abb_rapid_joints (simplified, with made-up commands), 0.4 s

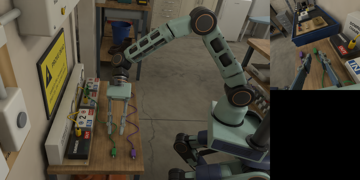R joints -7 35 7 96 52 66 57, 479 316 66, -22 74 -64, 96 28 -1, 30. Torso joints 148. Base. Camera 298 853 645, 18 -80 -57, -95 -29 10
MoveAbsJ [-6.8,35.4,7.0,95.8,52.5,65.7,56.5], v10, fine, tool0;
g_MoveTo 29.9;
Set_torso [148.3];
Set_base [0.0,0.0,0.0];

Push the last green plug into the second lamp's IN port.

MoveAbsJ [-8.6,37.2,8.0,95.0,52.4,64.4,56.1], v80, fine, tool0;
